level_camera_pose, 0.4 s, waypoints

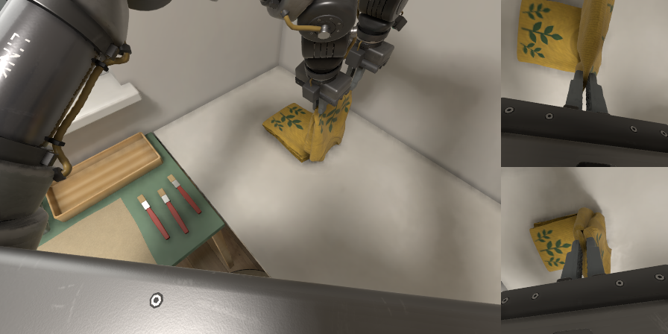R 277 376 520, 8 99 8, 67 1 -75, 8. L 176 378 429, 24 95 22, 67 0 -74, 7. Base. Head 6 57. Camera 604, 0 84 54, 100 0 0
R569594380508599508567501425008 L544595357524595522567500426007 B500500500 E500500

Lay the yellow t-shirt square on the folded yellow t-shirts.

R567594382508599508566501425008 L542595359524595522567500426008
